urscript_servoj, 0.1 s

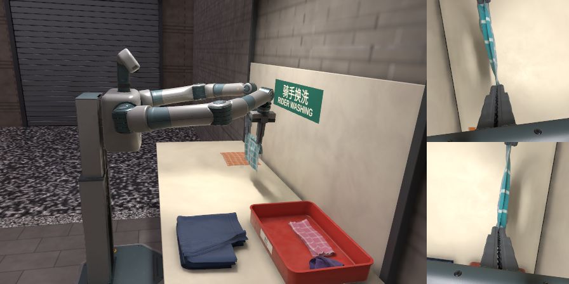R joints 98 22 -86 61 -81 95 -49, 758 -151 320, -1 13 -99, 100 -1 -1, 3. L joints 98 10 -87 54 -81 93 -46, 760 41 320, -1 -12 -99, -100 1 0, 3. Torso joints 752. Base. Camera 179 -1610 775, 21 93 -29, 98 -21 4
servoj([1.7053, 0.3815, -1.5024, 1.0650, -1.4214, 1.6542, -0.8561]) # right
rq_move(249) # right
servoj([1.7145, 0.1782, -1.5201, 0.9450, -1.4122, 1.6283, -0.7964]) # left
rq_move(250) # left
set_torso([0.752])
set_base([0.000, 0.000, 0.0000])

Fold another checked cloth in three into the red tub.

servoj([1.7059, 0.3801, -1.5032, 1.0633, -1.4223, 1.6556, -0.8564]) # right
rq_move(252) # right
servoj([1.7148, 0.1788, -1.5206, 0.9445, -1.4128, 1.6292, -0.7971]) # left
rq_move(247) # left
set_base([-0.001, -0.065, 0.0001])
